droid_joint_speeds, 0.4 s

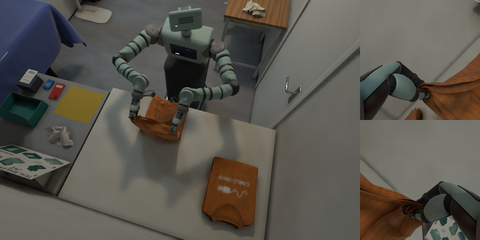R joints 97 45 -54 85 59 -87 87, 723 -95 262, 47 0 -88, 88 0 47, 0, tips 13 30 105, 17 42 105, 2 42 105. L joints 98 53 -59 88 61 -80 85, 724 138 263, 48 -1 -88, -88 0 -48, 0, tips 13 -30 106, 18 -42 106, 6 -43 106. Torso joints 153. Base. Camera 1114 293 1315, -40 -13 -91, -32 95 1

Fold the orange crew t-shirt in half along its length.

[0.05, -0.12, -0.01, -0.36, -0.04, 0.22, -0.25, 1.00, 0.000, 0.000, 0.000, 0.000, 0.000, 0.000, 0.000, 0.000, 0.000, 0.04, -0.15, -0.01, -0.37, -0.01, 0.18, -0.25, 1.00, 0.000, 0.000, 0.000, 0.000, 0.000, 0.000, 0.000, 0.000, 0.000, 0.000, 0.000, 0.000, 0.000]
